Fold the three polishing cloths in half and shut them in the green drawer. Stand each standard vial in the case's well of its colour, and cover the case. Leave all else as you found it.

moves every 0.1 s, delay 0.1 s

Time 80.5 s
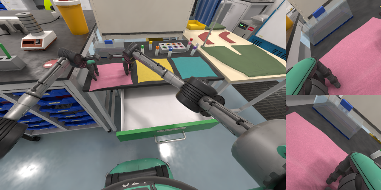C552 R472606382495600500472498596024t515528624i521546624m504588625r487557622l471559610e543565299 L424608371505600502513501401042t515492624i521452624m504416625r487440622l472410609e403572265 E492542

Rr500495499l501493499 Lt501487499i500504499m500506500r500501500
Rt500506500m500495500 Lt501488499i500503499m500506500r500503500
R500505501t500505500r500494500 L499505501t501489499i500503499m500506500r500503500
Rt500501500m500495500r500496500 Lt500491499i500503499m500507500r500505500
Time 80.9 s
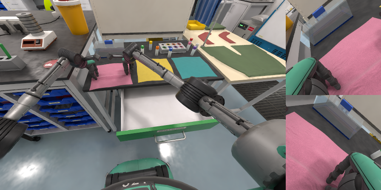C552 R472606382495600500471499596021t515530625i521547624m504584625r487550621l472550609e543565299 L424608371505600502513501401027t515480624i520457623m504419625r487441622l472410609e403572265 E492542

Rm500495500 Lm500507499
R500505500m500495500 Lt500495499m500508499r500504500
R500504500i500502500 L500506499
Rm500495500 Lt500497500m500507500r500502500
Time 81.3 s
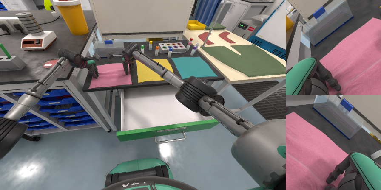C552 R472606382495600500471499596020t515529625i521547624m504582625r487547622l472549609e543565299 L424608371505600503513502401019t515474623i521459622m504422625r487446622l472410609e402572265 E492542

Rt500506499i500501500m500499500r501513500l499507501
Rt500510498i500498500m500499500l500513500 Lt500497500r500502499
Rt501514497i499495499m500498500 Lm500507499
Rt501511497m500497500 Lt500497499r500502500
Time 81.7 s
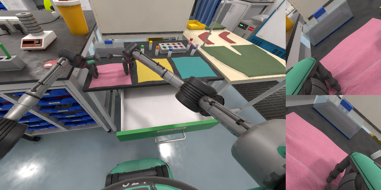C552 R472606382495600500471499596015t515535624i521548625m504582625r488558621l472558609e543565299 L424608371505600503513502401017t516473623i521459622m504423625r488447622l472410609e402572265 E492542

Rt501508498i499495498m500496500r499500500l500501500
R500505500r500499500 L499505499
Lm500506500
R501504499r500499500
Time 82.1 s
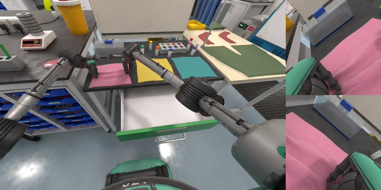C552 R472607382495600500471498596011t515538624i520548625m504581625r487559622l472561609e543565299 L424608372505600503513502401014t516471623i521459622m504426625r488449622l472410609e403572265 E492542

hold
Lt500498500
R500505499 Lr500501500
hold
Lt500498500
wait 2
Rt501503499i500499499m500498500r500503501l500503501 Lt500501500i500496502m500503500r499496501
Rt501487502i501517504m500503501r500513502l499512502 Lt500512502i502479506m500495501r498482503l500498499
Rt500469502i501534503m500509501r500526501l499527500 Lt499523501i502458505m500485500r497465501l500497499
